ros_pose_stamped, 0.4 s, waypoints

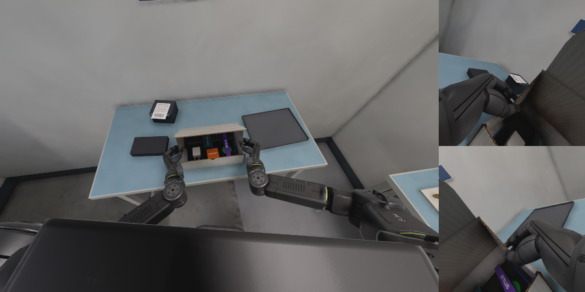R 496 -71 126, 70 67 -26, 69 -72 0, 3, tips 14 30 104, 20 46 107, 3 45 106, -10 41 101, -23 40 92. L 442 190 127, 91 -33 -25, -34 -94 -1, 3, tips 12 -32 105, 19 -49 106, 2 -48 107, -10 -45 102, -23 -42 92. Base. Head 4 58. Camera 121 4 679, 53 3 -85, 6 -100 0
right_pose: {position: {x: 0.4963, y: -0.0713, z: 0.1262}, orientation: {x: -0.735, y: -0.296, z: -0.567, w: 0.225}}
right_gripper: {position: 0.0026}
right_thumb: {thumb_x: 0.0140, thumb_y: 0.0301, thumb_z: 0.1042}
right_index: {index_x: 0.0201, index_y: 0.0461, index_z: 0.1066}
right_middle: {middle_x: 0.0028, middle_y: 0.0446, middle_z: 0.1059}
right_ring: {ring_x: -0.0101, ring_y: 0.0408, ring_z: 0.1014}
right_little: {little_x: -0.0233, little_y: 0.0396, little_z: 0.0919}
left_pose: {position: {x: 0.4423, y: 0.1898, z: 0.1269}, orientation: {x: 0.779, y: -0.140, z: 0.602, w: 0.102}}
left_gripper: {position: 0.0031}
left_thumb: {thumb_x: 0.0120, thumb_y: -0.0325, thumb_z: 0.1046}
left_index: {index_x: 0.0186, index_y: -0.0487, index_z: 0.1061}
left_middle: {middle_x: 0.0022, middle_y: -0.0475, middle_z: 0.1065}
left_ring: {ring_x: -0.0102, ring_y: -0.0449, ring_z: 0.1017}
left_little: {little_x: -0.0227, little_y: -0.0418, little_z: 0.0921}
base: {forward: 0.0000, left: 0.0000, turn_left: 0.000}
head: {pan: 0.064, tilt: 1.009}

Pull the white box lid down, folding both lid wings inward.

right_pose: {position: {x: 0.4797, y: -0.0844, z: 0.1331}, orientation: {x: -0.730, y: -0.309, z: -0.562, w: 0.236}}
right_gripper: {position: 0.0058}
right_thumb: {thumb_x: 0.0142, thumb_y: 0.0289, thumb_z: 0.1042}
right_index: {index_x: 0.0202, index_y: 0.0484, index_z: 0.1065}
right_middle: {middle_x: 0.0030, middle_y: 0.0458, middle_z: 0.1059}
right_ring: {ring_x: -0.0101, ring_y: 0.0433, ring_z: 0.1014}
right_little: {little_x: -0.0233, little_y: 0.0422, little_z: 0.0919}
left_pose: {position: {x: 0.4419, y: 0.1880, z: 0.1257}, orientation: {x: 0.788, y: -0.083, z: 0.606, w: 0.062}}
left_gripper: {position: 0.0000}
left_thumb: {thumb_x: 0.0180, thumb_y: -0.0629, thumb_z: 0.0886}
left_index: {index_x: 0.0165, index_y: -0.0273, index_z: 0.0955}
left_middle: {middle_x: 0.0044, middle_y: -0.0336, middle_z: 0.0986}
left_ring: {ring_x: -0.0102, ring_y: -0.0424, ring_z: 0.1007}
left_little: {little_x: -0.0227, little_y: -0.0419, little_z: 0.0922}
base: {forward: -0.0001, left: 0.0000, turn_left: 0.000}
